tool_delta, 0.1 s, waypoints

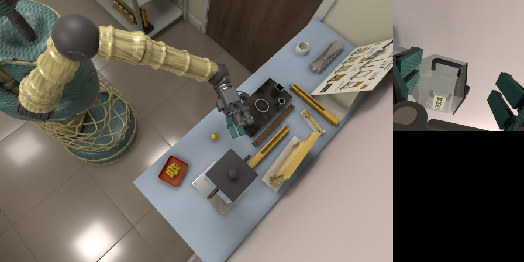R 202 801 287, 34 0 -94, -1 -100 0, 104. Base. Camera 1091, 5 94 33, 100 -5 0

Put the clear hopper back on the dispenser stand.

done
